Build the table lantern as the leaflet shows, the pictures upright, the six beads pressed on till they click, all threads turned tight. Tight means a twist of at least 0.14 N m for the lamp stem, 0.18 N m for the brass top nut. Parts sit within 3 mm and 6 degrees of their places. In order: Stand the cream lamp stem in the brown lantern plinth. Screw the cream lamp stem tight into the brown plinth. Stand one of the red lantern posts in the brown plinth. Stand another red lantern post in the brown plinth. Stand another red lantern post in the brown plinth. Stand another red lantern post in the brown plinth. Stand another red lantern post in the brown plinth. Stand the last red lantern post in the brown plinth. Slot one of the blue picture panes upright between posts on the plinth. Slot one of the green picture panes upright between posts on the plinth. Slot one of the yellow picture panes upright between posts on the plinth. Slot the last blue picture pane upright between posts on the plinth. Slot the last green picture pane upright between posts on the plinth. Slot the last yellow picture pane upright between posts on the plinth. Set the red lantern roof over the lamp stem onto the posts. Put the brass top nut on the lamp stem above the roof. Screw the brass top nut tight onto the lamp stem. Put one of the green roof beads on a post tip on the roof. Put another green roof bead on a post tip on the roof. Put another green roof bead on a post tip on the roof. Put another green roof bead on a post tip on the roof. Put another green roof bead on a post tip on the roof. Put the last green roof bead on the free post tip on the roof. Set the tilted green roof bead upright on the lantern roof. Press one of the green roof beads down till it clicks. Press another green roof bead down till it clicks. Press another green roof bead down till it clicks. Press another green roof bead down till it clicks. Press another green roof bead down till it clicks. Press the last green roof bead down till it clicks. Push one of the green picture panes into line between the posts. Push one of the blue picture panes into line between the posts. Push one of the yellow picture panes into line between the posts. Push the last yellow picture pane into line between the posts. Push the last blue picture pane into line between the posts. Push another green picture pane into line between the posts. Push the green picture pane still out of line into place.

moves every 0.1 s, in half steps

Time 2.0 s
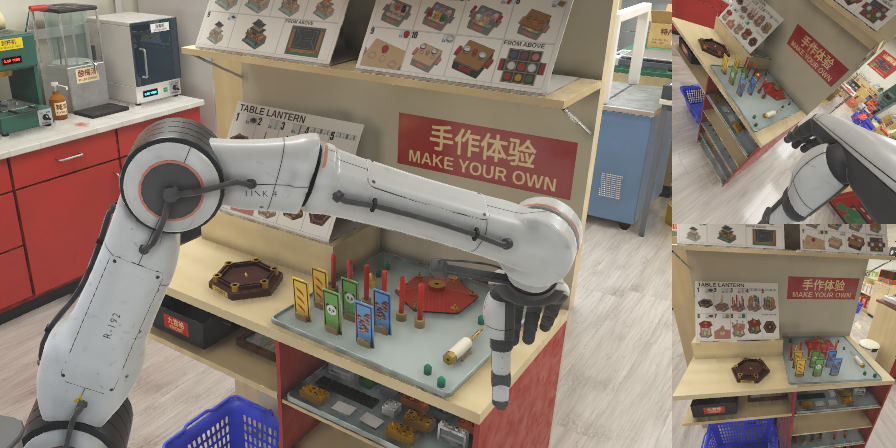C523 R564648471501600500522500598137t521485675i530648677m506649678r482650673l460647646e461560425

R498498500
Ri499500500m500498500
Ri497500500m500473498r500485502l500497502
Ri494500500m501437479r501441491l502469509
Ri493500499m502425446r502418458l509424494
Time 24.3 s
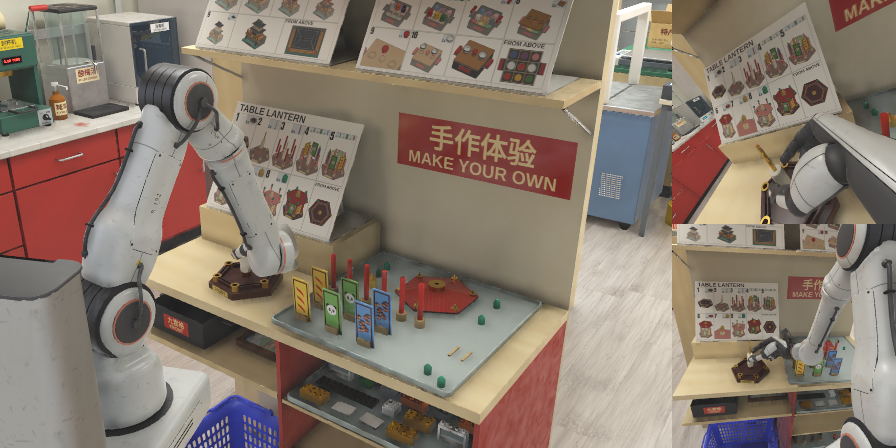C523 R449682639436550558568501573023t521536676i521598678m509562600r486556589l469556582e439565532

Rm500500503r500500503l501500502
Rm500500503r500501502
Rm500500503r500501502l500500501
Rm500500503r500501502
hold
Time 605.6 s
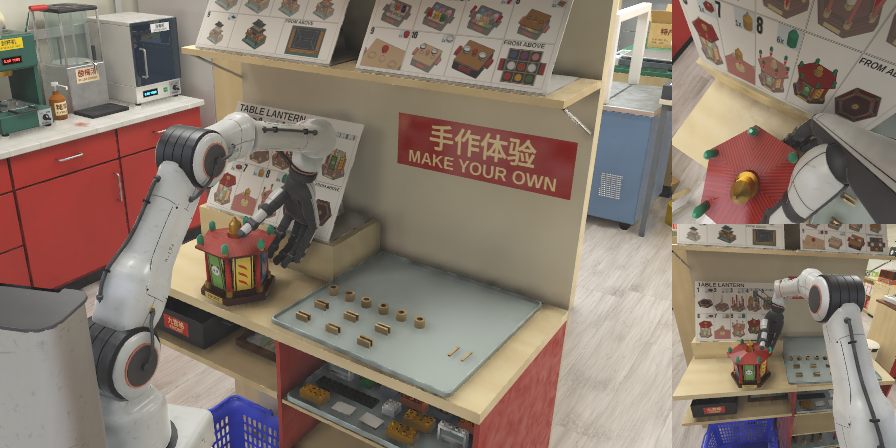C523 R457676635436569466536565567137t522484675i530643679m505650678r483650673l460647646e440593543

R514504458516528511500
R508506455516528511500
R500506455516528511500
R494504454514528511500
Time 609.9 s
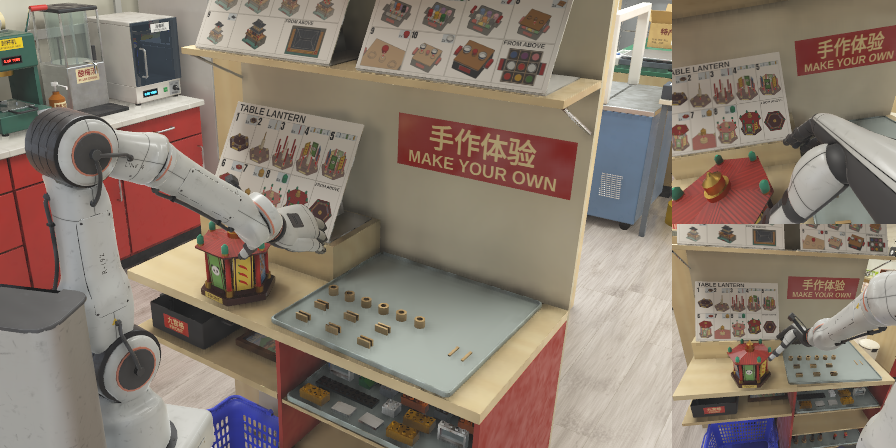C523 R468669620468572562583489555137t522484675i530642679m505650678r483650673l460647646e410573492

R504540499510506492500
R502552502507504493500
R499568506505504495500
R493568513503504494500
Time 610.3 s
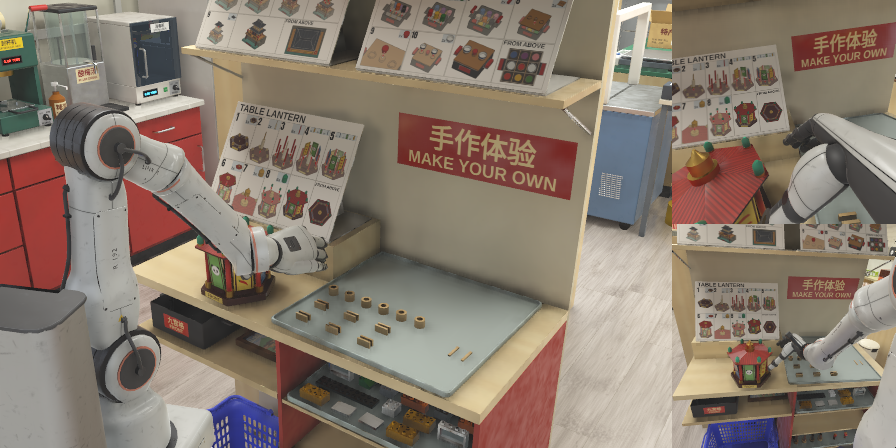C523 R469682621474570566584483551137t522484675i530642679m505650678r483650673l460647646e416573499

R492550523
R491530525
R492512519
R492500513
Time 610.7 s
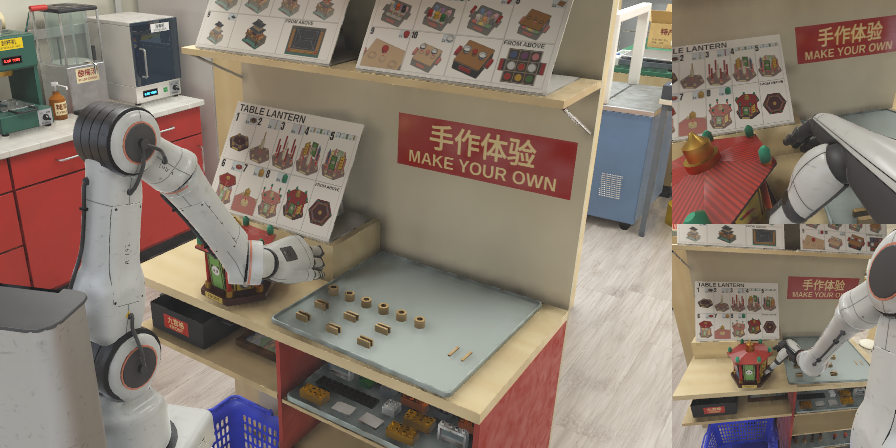C523 R467688626475570567584482551137t522484675i530642679m505650678r483650673l460647646e421575507

R494496509
R497498507
R496498509
hold
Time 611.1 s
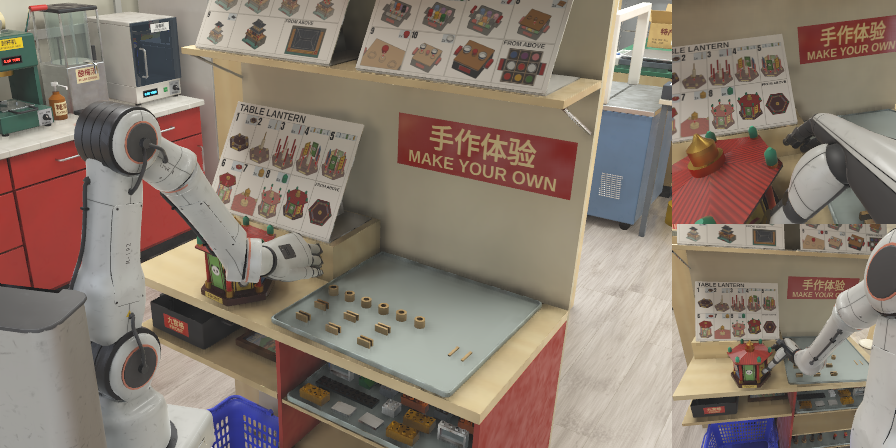C523 R466688628474570567584482551137t520483675i530642679m505650678r483650673l460647646e421575508

hold
R500500502t502501501
Rt503502501
hold
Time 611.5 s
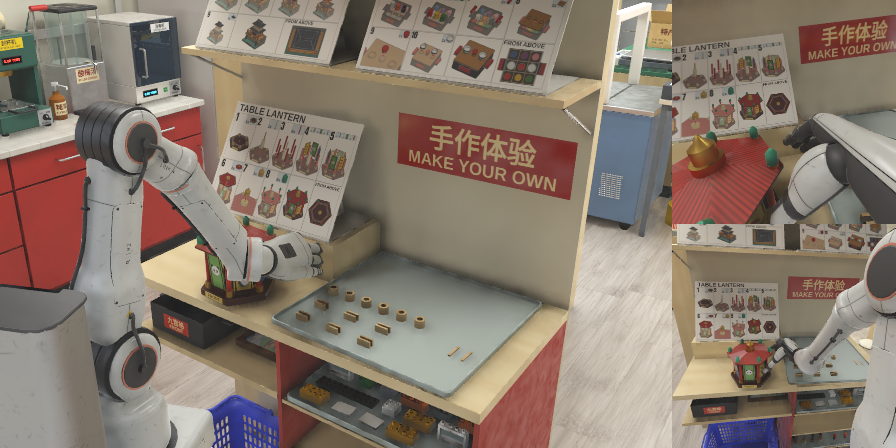C523 R466688628474570566584482552137t519483675i530642679m505650678r483650673l460647646e421575508

hold
Rt504502501
R501500496
R501498492t505503501
R506490481
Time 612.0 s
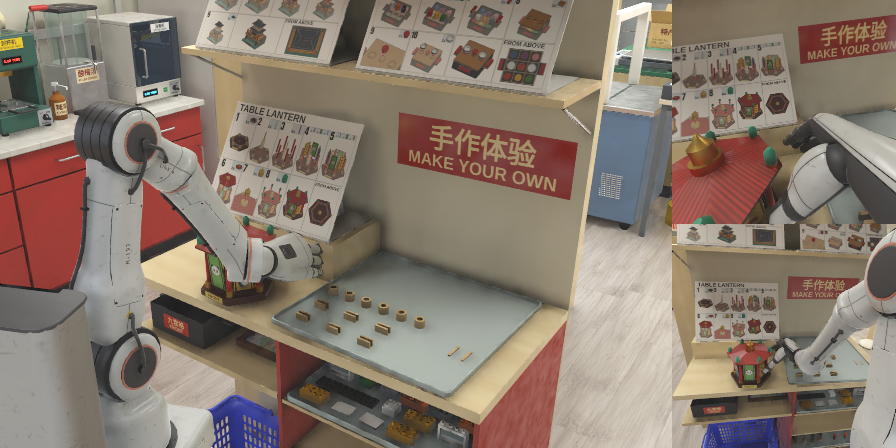C523 R466688627474570567584482552137t522485675i530642679m505650678r483650673l460647646e421575508

R510476469
R513456464498498500500t499499500
R511442465494494497500t498498499
R506438481493492497500t498498500
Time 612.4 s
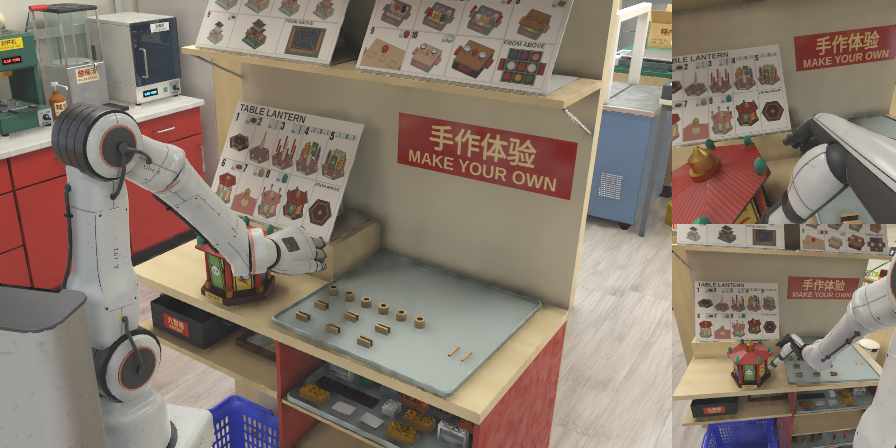C523 R468679620474571565583482553137t523485675i530642679m505650678r483650673l460647646e415573498

R501442496493492495500
R497446504491492494500t499500500
R495446505491490494500
R492454509489488494500
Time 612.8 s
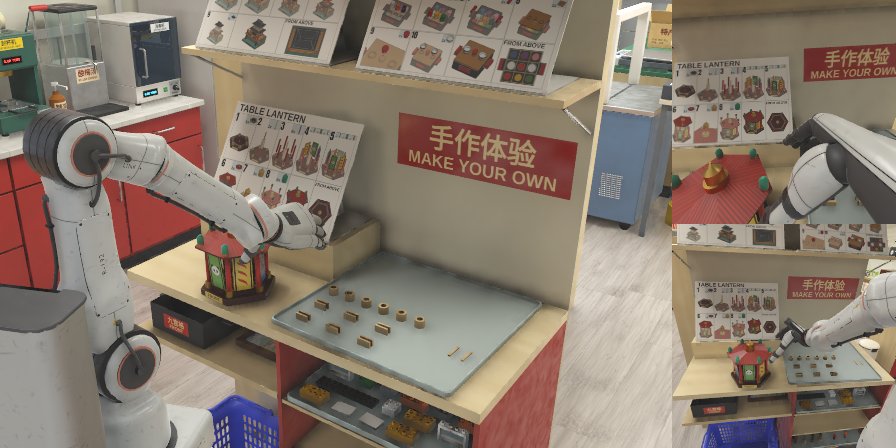C523 R468667620473576559578482559137t522484675i530642679m505650678r483650673l460647646e409574490

R486466510487486493500
R484472511487486492500
R479478514485484491500
R475486516484482489500
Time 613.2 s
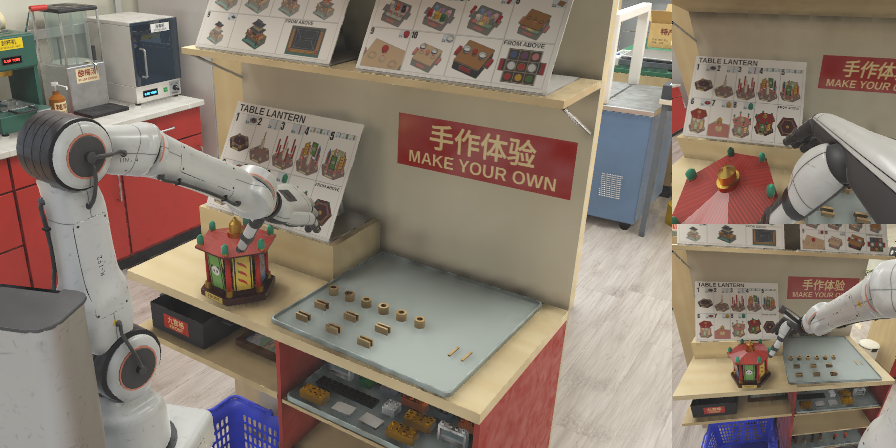C523 R464661622472583548570484569137t521484675i530642679m505650678r483650673l460647646e408574489

R472492517482480488500
R466492520480478488500
R463492524476478485500
R461492523476476485500
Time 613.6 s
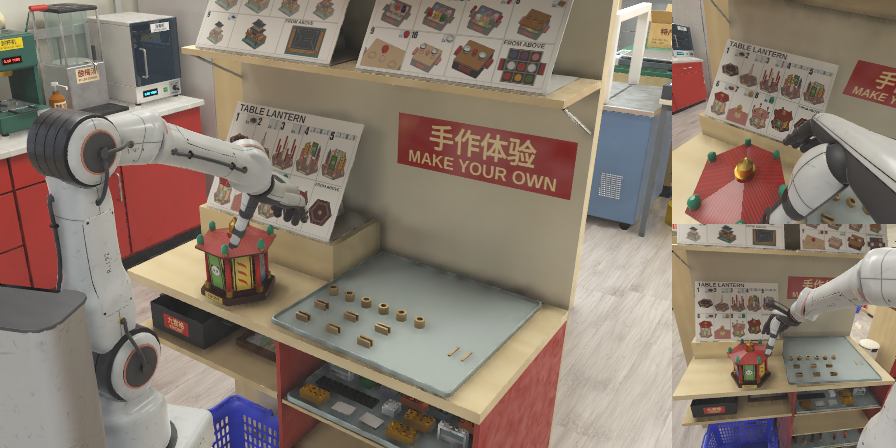C523 R457660626475592530557489581137t521484675i530642679m505650678r483650673l460647646e411573492

R461492525476474485500
R463494524476474485500
R463492524477474483500
R465492524476474485500
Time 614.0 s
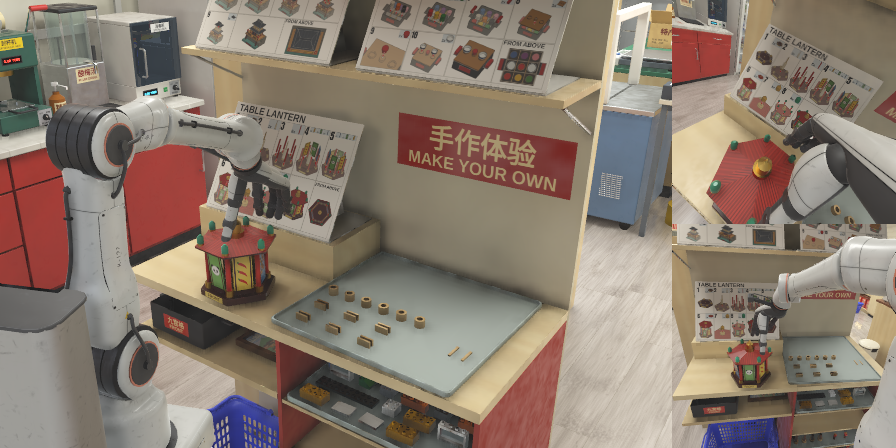C523 R449659631483598508540500592137t521484675i530642679m505650678r483650673l460647646e415573500

R467492524478476486500
R469492523478476486500
R472490521478474486500
R473490523476474485500
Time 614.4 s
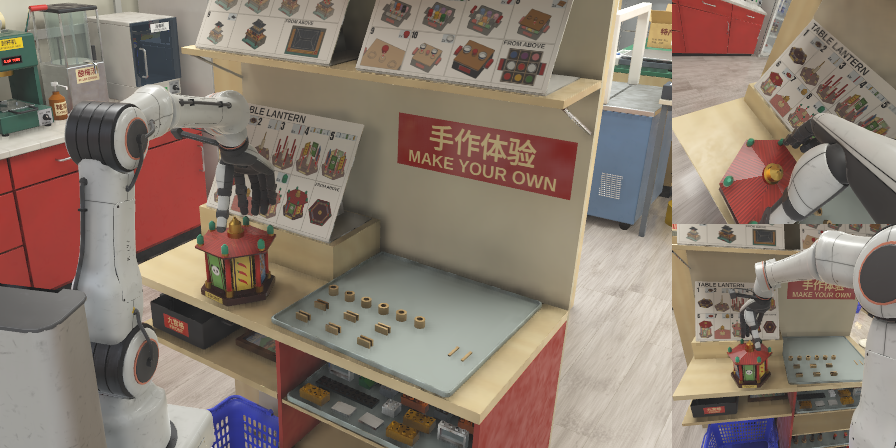C523 R442657635495599488522513597137t521484675i530642679m505650678r483650673l460647646e417575511

R478492522476476485500
R480492521476476485500
R482490519478474488500
R482490519478474488500
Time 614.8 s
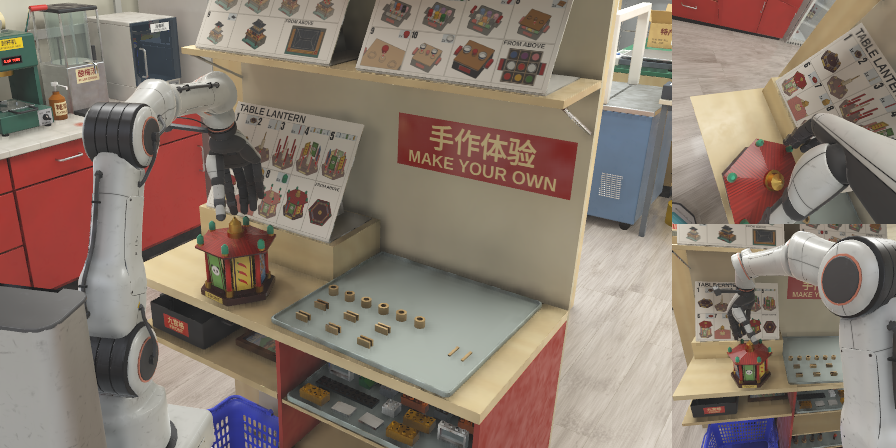C523 R439655639510595470506530595137t521484675i530642679m505650678r483650673l460647646e418579525

R482492519476476485500
R482492519476476485500
R483494517476476485500
R483496517476476485500
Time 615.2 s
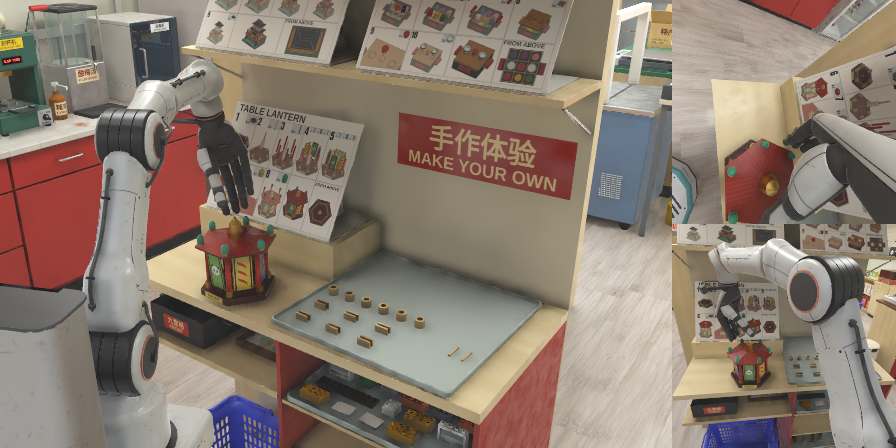C523 R436653643528586457494547588137t521484675i530642679m505650678r483650673l460647646e416585539

R485504515478476486500
R490520512480478488500
R494540509480480488500
R499568506480482488500
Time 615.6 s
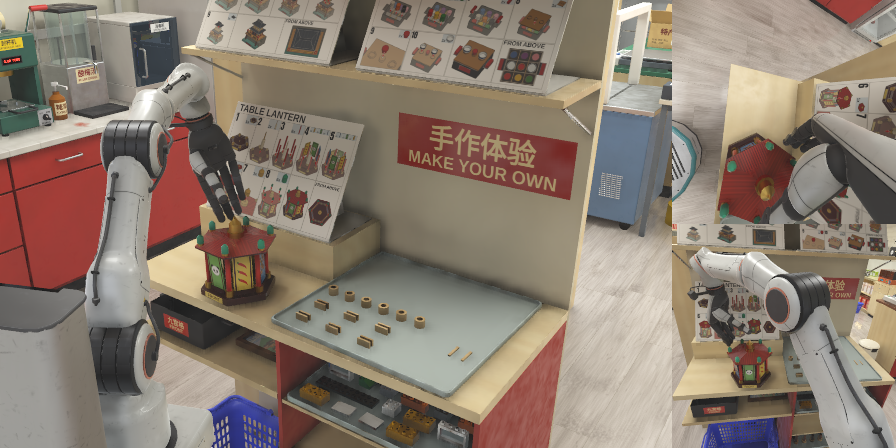C523 R434657646544575450485561578137t521484675i530642679m505650678r483650673l460647646e414593551

R505584497483484491500
R512574482491488494500
R515550472
R513526474500498500500
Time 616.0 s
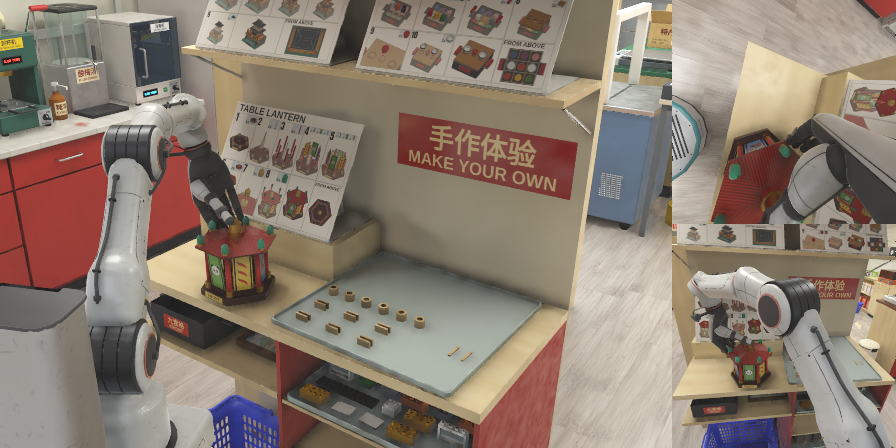C523 R436673643552567448482568571137t521484675i530642679m505650678r483650673l460647646e413595553

R508514481
R505504485
R505500487
R505498487
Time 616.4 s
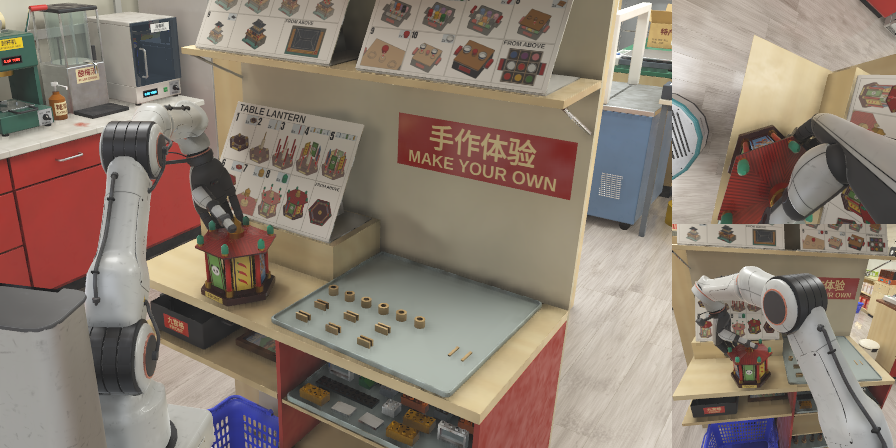C523 R437675640552567448482569570137t521484675i530642679m505650678r483650673l460647646e413593550

R504498489
Ri500507498
R503498496i501507498
Ri501506498
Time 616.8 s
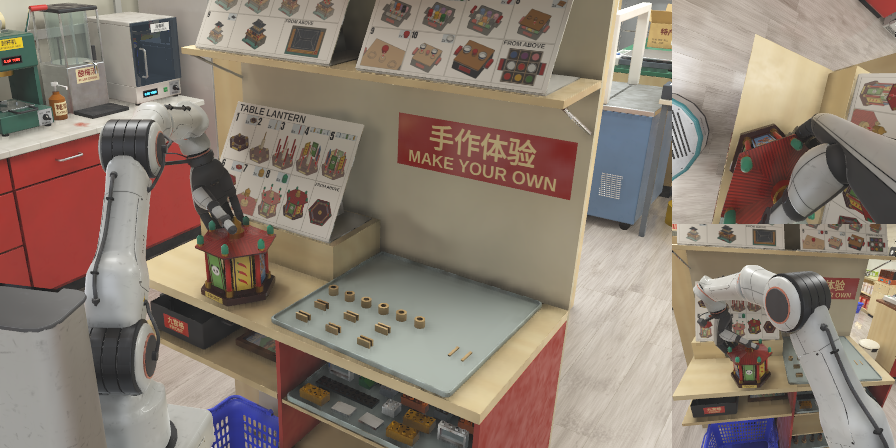C523 R438675639552568448482568571137t521484675i530648677m505650678r483650673l460647646e413592549

Ri500501500
hold
hold
hold
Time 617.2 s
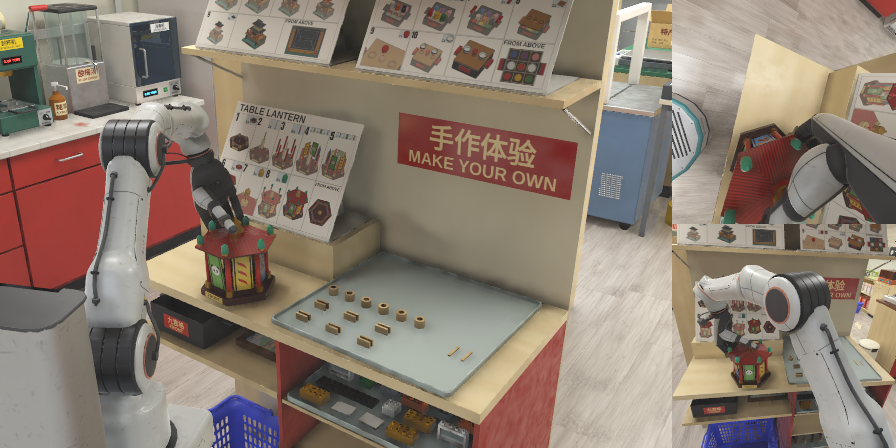C523 R438675639552567448482569570137t521484675i530647677m505650678r483650673l460647646e413592549

hold
R500498500
R497496506
R491490515
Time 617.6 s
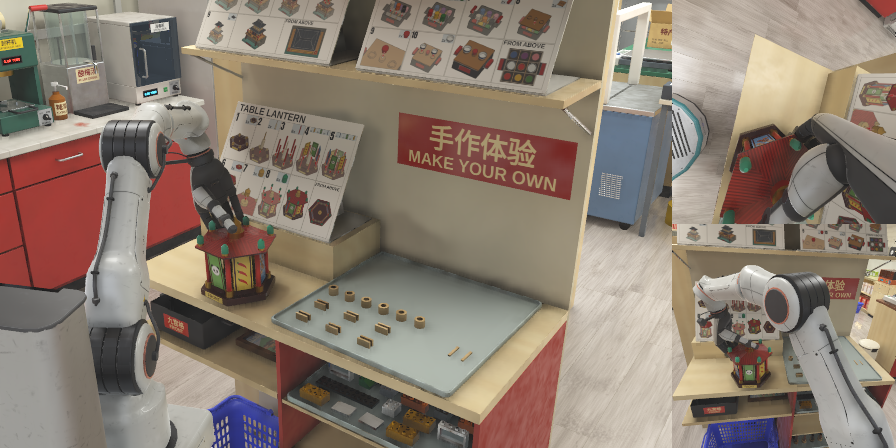C523 R438675640552568448482569570137t521484675i530647678m505650678r483650673l460647646e413593550

R488478522
R483456527504502499500
R481438525507504497500
R481424515511506496500
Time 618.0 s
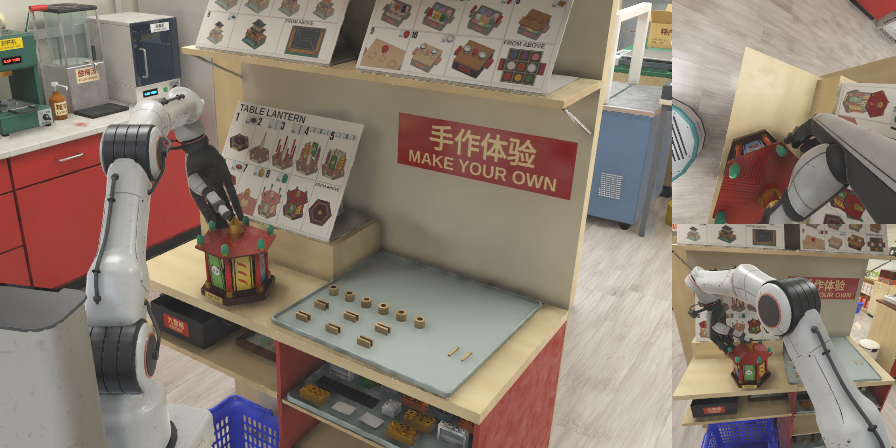C523 R434666646552568449483567572137t521484675i530647678m505650678r483650673l460647646e412595553

R485426503515508495500
R486446501520510493500
R484476501524512492500
R481500503527516489500
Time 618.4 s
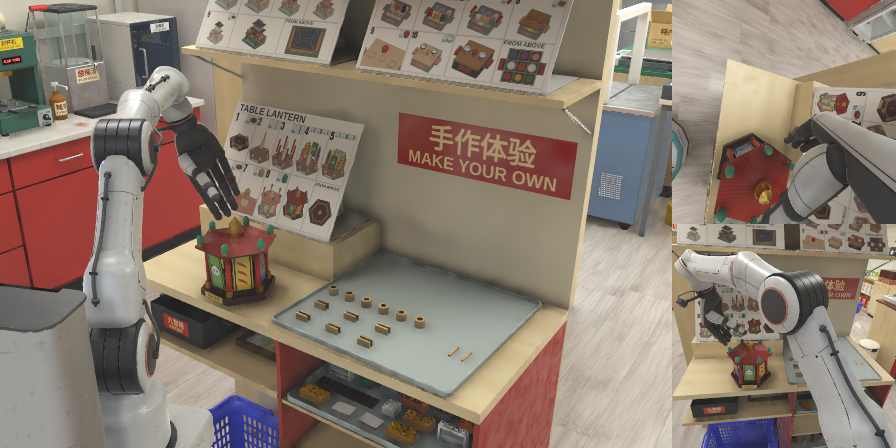C523 R430655647552573455492556582137t521484675i530647678m505650678r483650673l460647646e410590547

R477510504529516489500
R477516506529516489500
R480516507530516489500
R484516509530516489500
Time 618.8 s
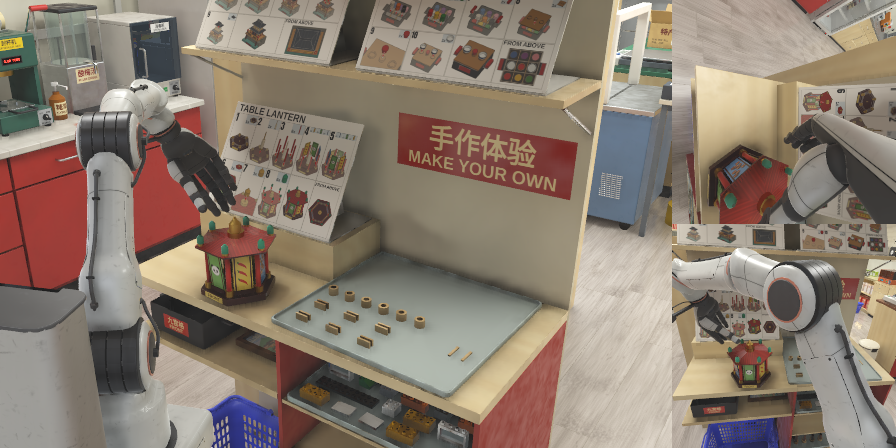C523 R425659649552577465508537593137t521484675i530647678m505650678r483650673l460647646e407586540

R485514514531516487500
R489514516531514487500
R488514518530514489500
R492518519530516489500
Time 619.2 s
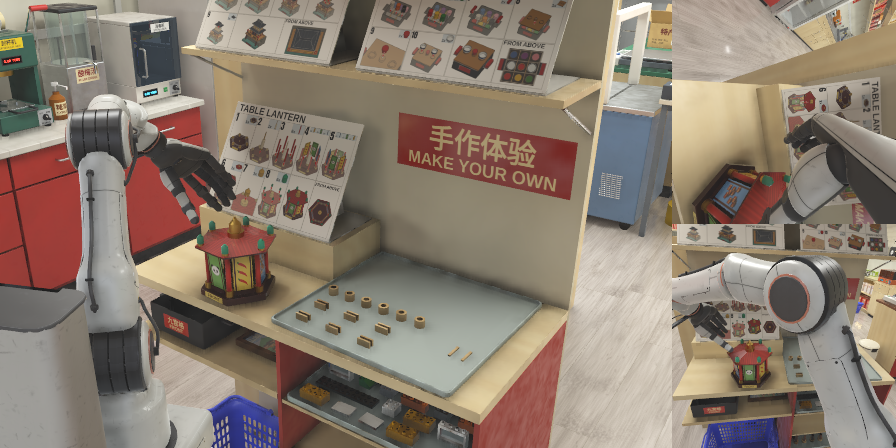C523 R422662654556580477522513597137t521484675i530647678m505650678r483650673l460647646e404584537

R494524521529516489500
R497540516526514491500
R502558511526512491500
R510578500520510492500
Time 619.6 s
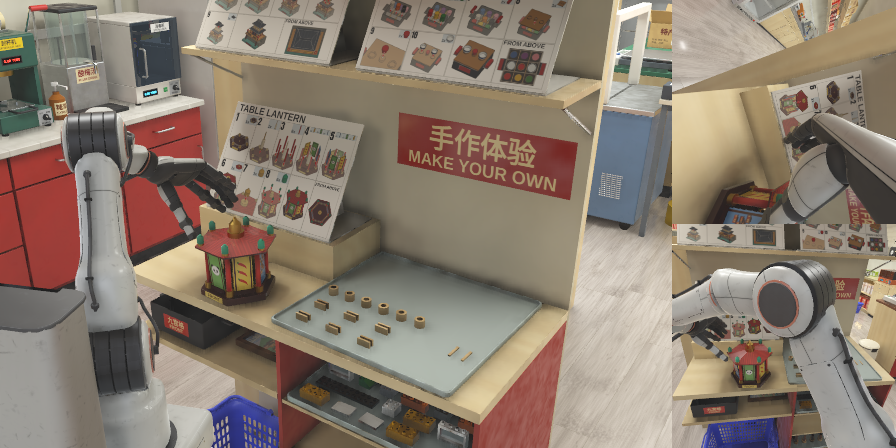C523 R421671659559579487533490594137t521484675i530647678m505650678r483650673l460647646e401587540

R516586493513506494500
R526572491
R532548492
R530524493
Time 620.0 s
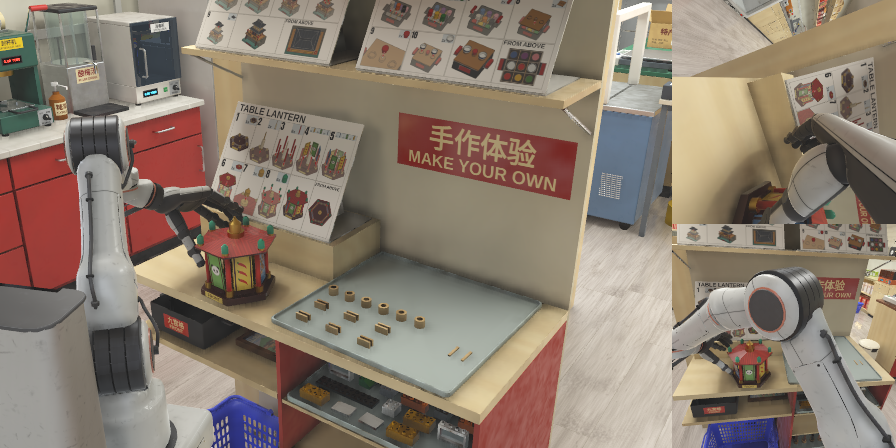C523 R426687658561579490536484592137t521484675i530647678m505650678r483650673l460647646e400589544

R522508494
R515498497502502500500
R513496496
R511498496500500500500
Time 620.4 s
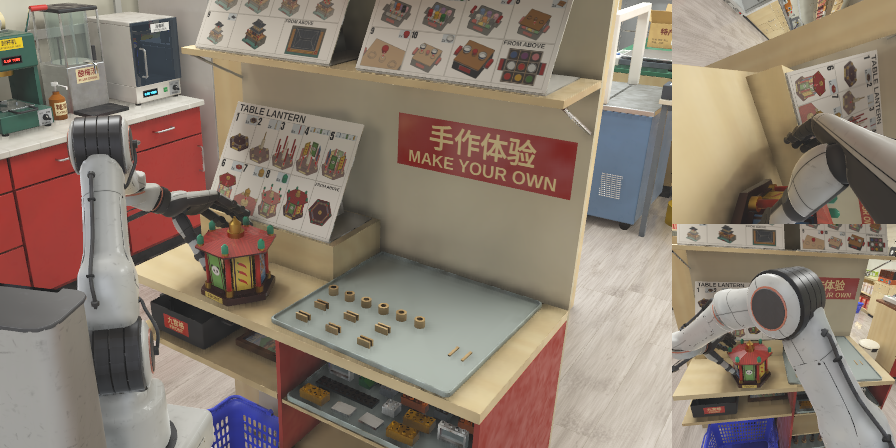C523 R430688658561579490536484592137t521484675i530647678m505650678r483650673l460647646e402589544

R511498496
hold
hold
hold
R498498498
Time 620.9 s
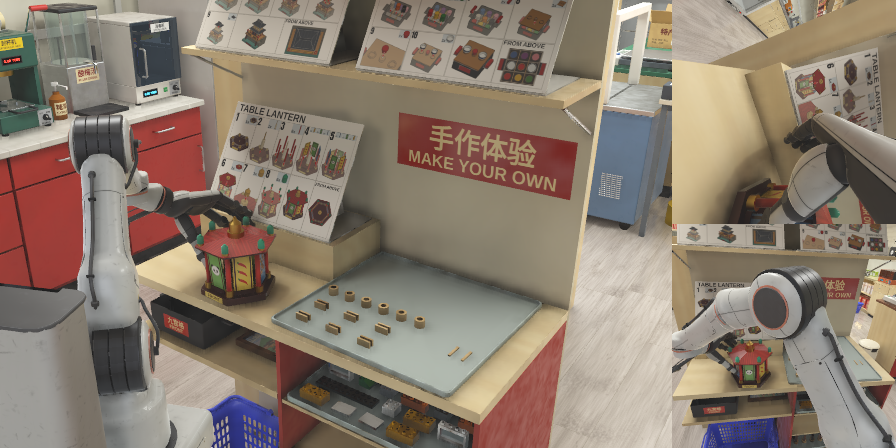C523 R431688658561579490536484592137t522484675i530647678m505650678r483650673l460647646e402589544

R494498499
R482496497502498500500
R473492493504496501500
R471482480512492500500
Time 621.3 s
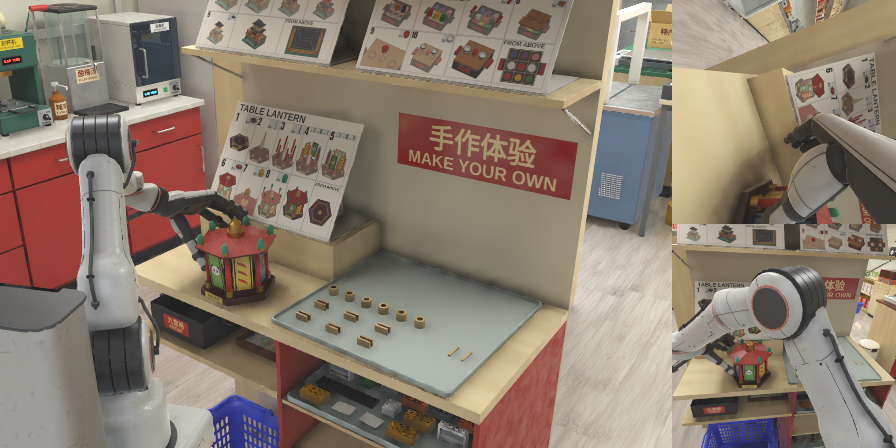C523 R427687657561579492535483592137t522484675i530647678m505650678r483650673l460647646e401588543

R476476465520488500500
R479470451526484501500
R484470446528482501500
R494472444528482503500
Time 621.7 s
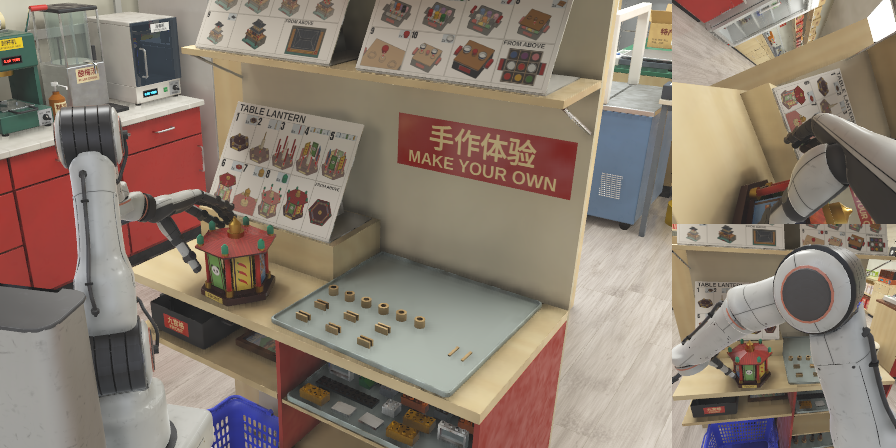C523 R422682649561578514524465591137t522484675i530647678m505650678r483650673l460647646e403580528

R502476443528482503500
R512482447526484505500
R521486453525484507500
R530488461525486507500
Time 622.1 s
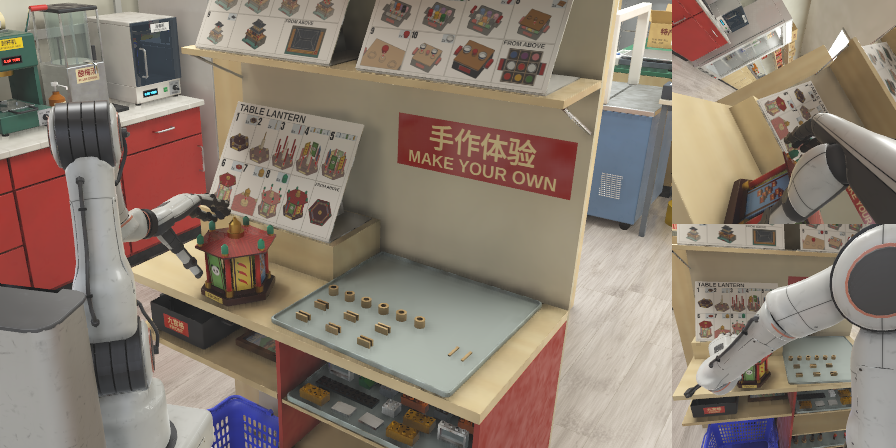C523 R423677639554575539513447584137t522484675i530647678m505650678r483650673l460647646e408575511

R533492464523486506500
R529494473519488506500
R526496482513490505500
R519498497506496503500
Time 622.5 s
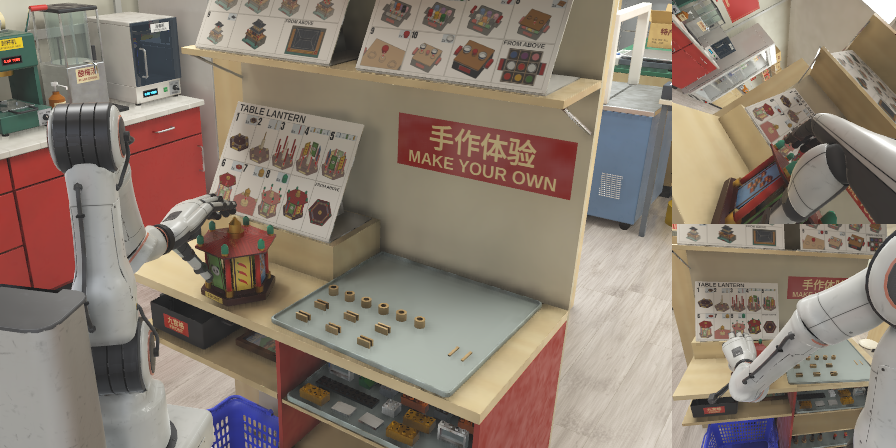C523 R429676634546570555507436576137t521484675i530647678m505650678r483650673l460647646e411574504

R513498507502500502500
R510500510
R509500508
R509498508
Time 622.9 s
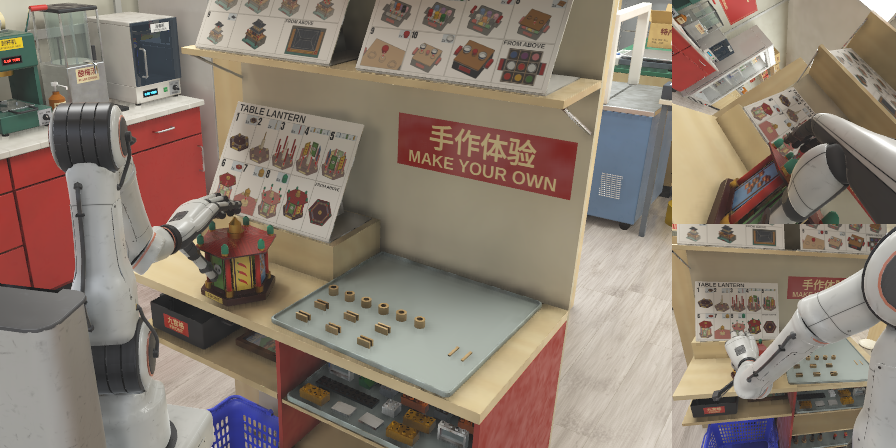C523 R431676636545570555508435576137t521484675i530647678m505650678r483650673l460647646e411574506

R509498508
hold
hold
Rt499503501
Rt499504501
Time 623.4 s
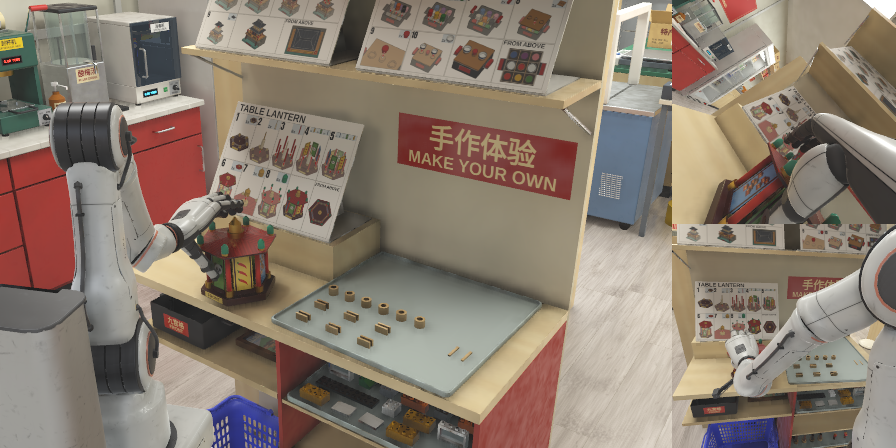C523 R432676637546570555508435576137t522482674i530647678m505650678r483650673l460647646e411574506

hold
Rt499505501
Rt498505502
Rt498506502
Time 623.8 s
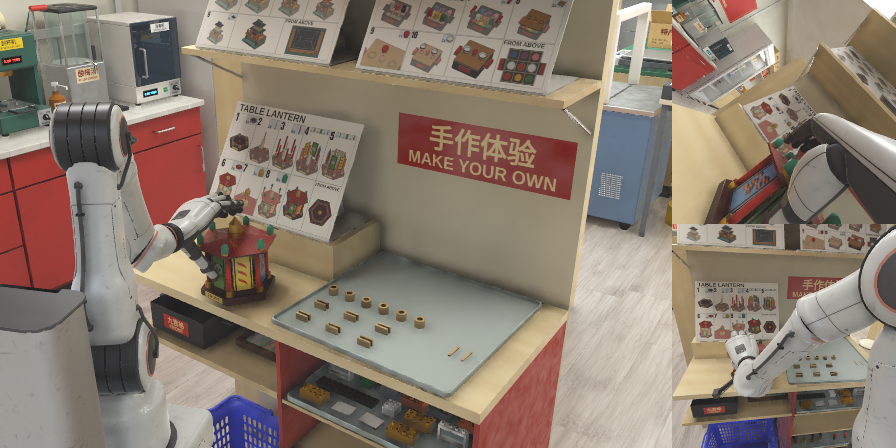C523 R432676637546570555508435576137t522482674i530647678m505650678r483650673l460647646e411574506

hold
R500498498t498506502
R499498496t498506502
R494494489t498506502
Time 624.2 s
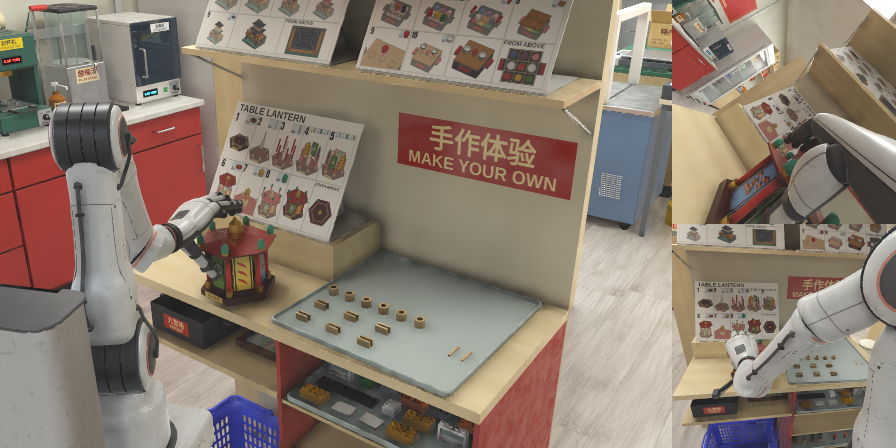C523 R431676636546570555508435576137t521485675i530647678m505650678r483650673l460647646e411574506

R487486481
R480472474
R475458469t501497499
R480438474t502495499
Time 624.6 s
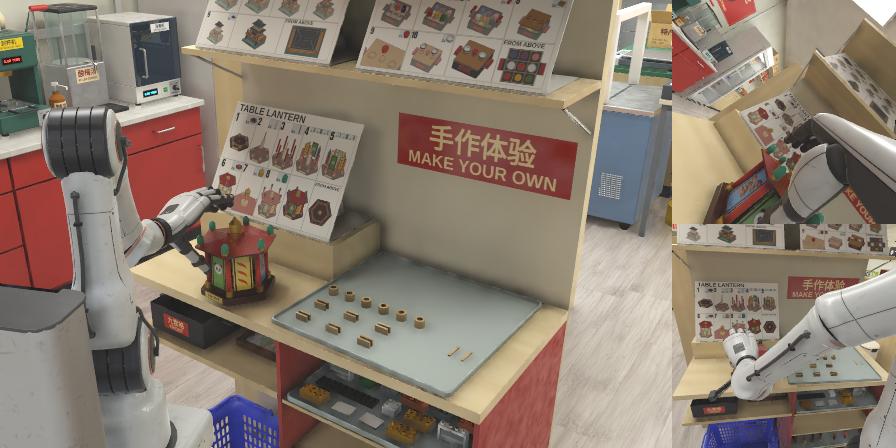C523 R427668631546570555508435576137t520487676i530647678m505649678r483650673l460647646e412573496

R492418488
R498406498
R500408500500500500500
R500422500
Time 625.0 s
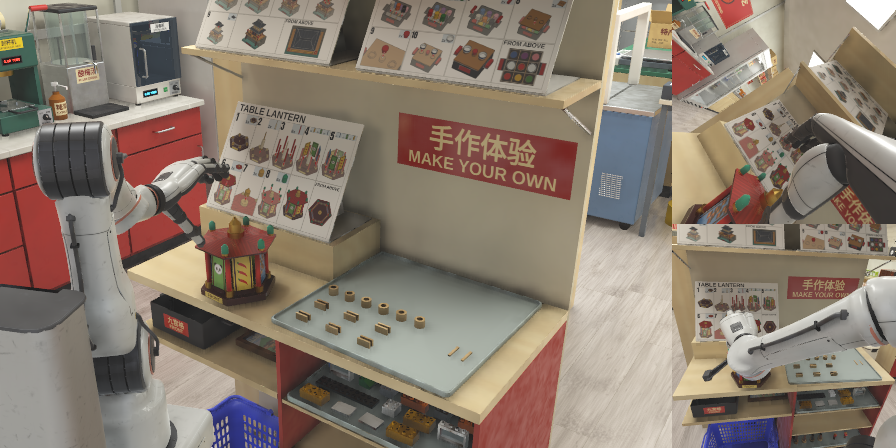C523 R426649630546570555508435576137t522484675i530647678m505650678r483650673l460647646e415575480

R500446498
R502470500
R502486500
hold
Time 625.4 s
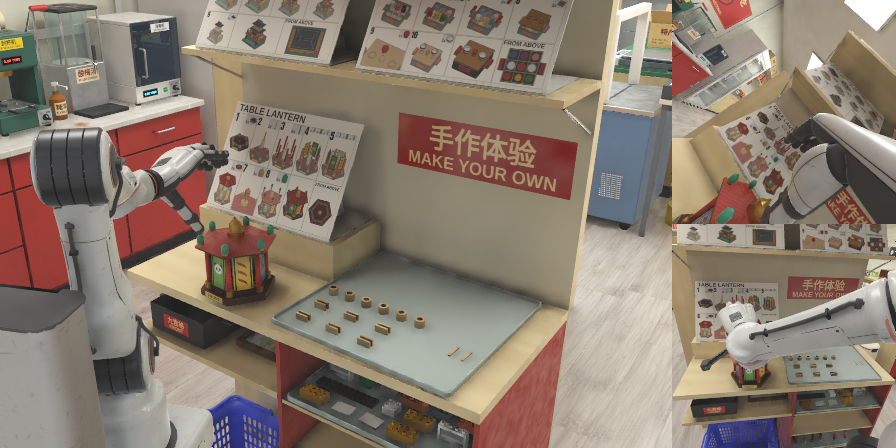C523 R426643630546570555508435576137t522484675i530647678m505650678r483650673l460647646e416575476

hold
hold
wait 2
R498498502500504502500
R491498504499508504500
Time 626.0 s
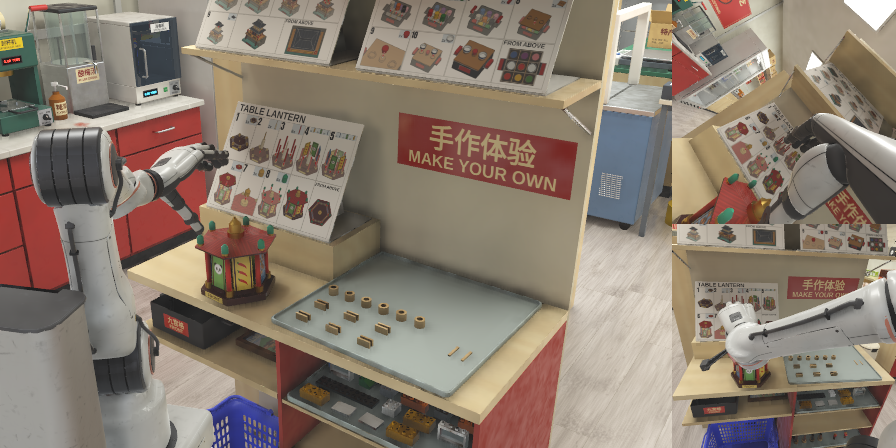C523 R426643630546570555509435575137t522484675i530647678m505650678r483650673l460647646e416575476

R484506509499514508500
R477512514500520512500
R470518519499526514500
R466522520497532516500
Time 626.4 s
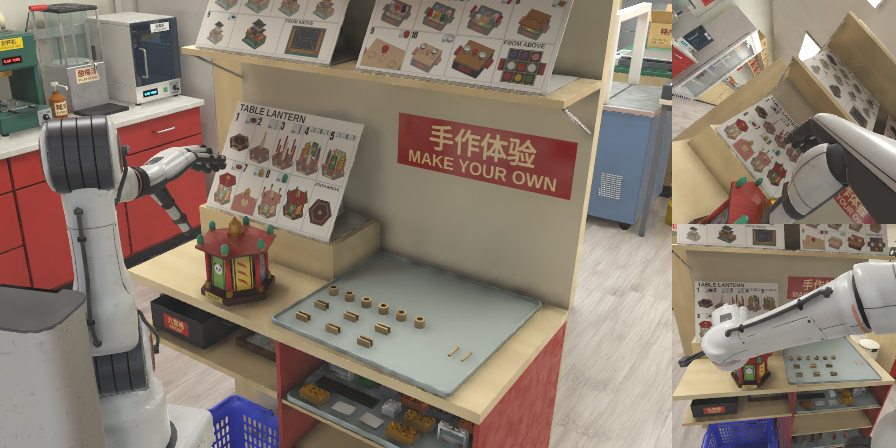C523 R421646633547574548525437573137t522484675i530647678m505650678r483650673l460647646e415574487

R464524520497532516500
R464522520497530516500
R466522520497532516500
R466522520499532516500
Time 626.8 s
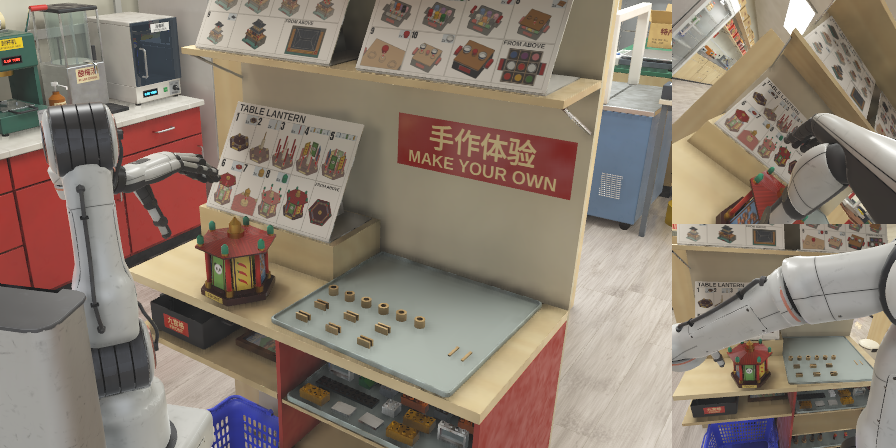C523 R413651637548581534551443565137t522484675i530647678m505650678r483650673l460647646e408574505

R466522520499530516500
R468520520497530518500
R468520520497530518500
R468522520499530516500
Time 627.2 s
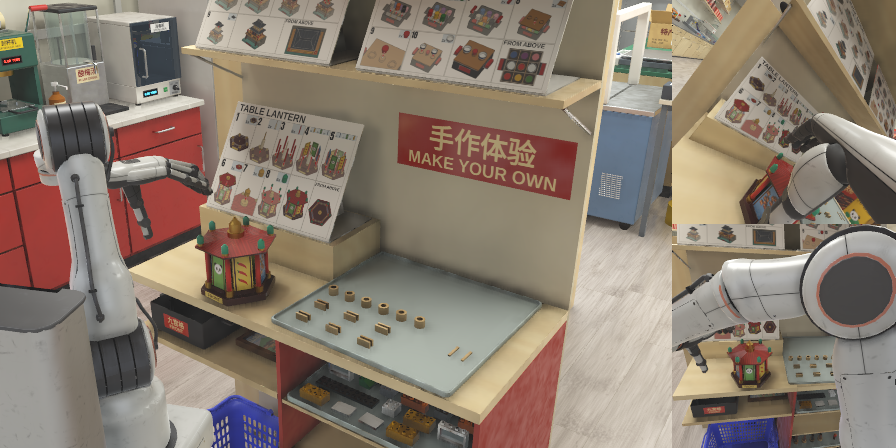C523 R404657641543588522572452550137t522484675i530647678m505650678r483650673l460647646e399578520

R468522518499530516500
R468522518499530516500
R468520520499532518500
R470522519497530518500
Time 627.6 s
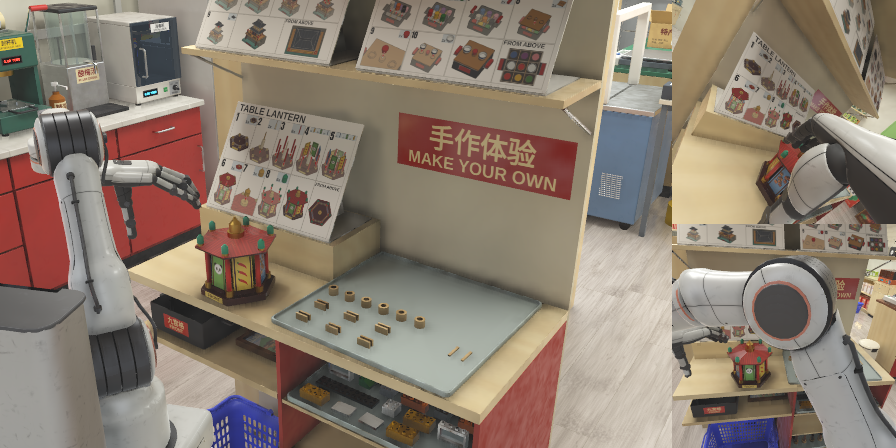C523 R396662645535593511588463531137t522484675i530647678m505650678r483650673l460647646e392585535

R472524517497528516500
R475526516499526514500
R482528509500518510500
R493528505499508506500
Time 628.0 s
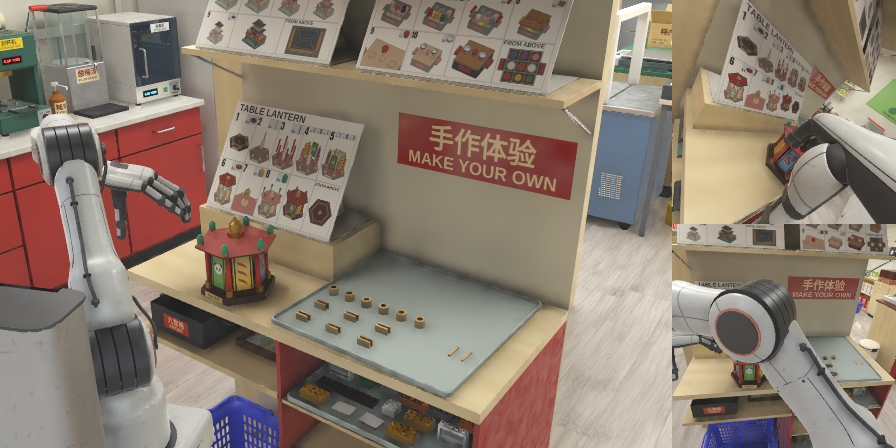C523 R390669648527596504595473513137t522484675i530647678m505650678r483650673l460647646e387594546

R498518500
R500506498502500502500
hold
R502498498500500500500
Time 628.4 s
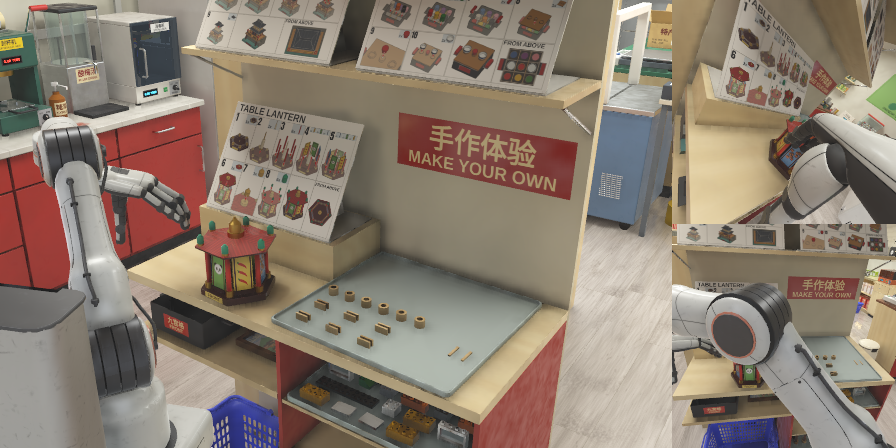C523 R389671648525597503596474512137t522484675i530647678m505650678r483650673l460647646e387595547

hold
hold
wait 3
R503496496
hold
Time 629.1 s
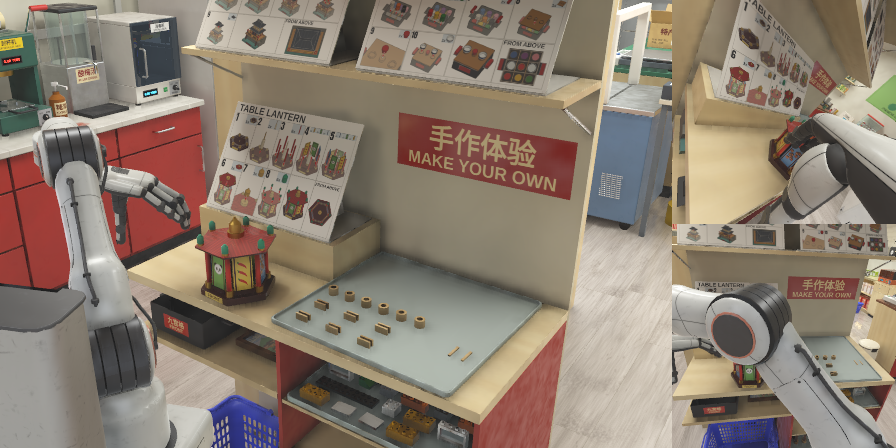C523 R390671648526597503596474512137t522484675i530647678m505650678r483650673l460647646e387595547

hold
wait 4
R500478498
R503454496
R516430491500496500500
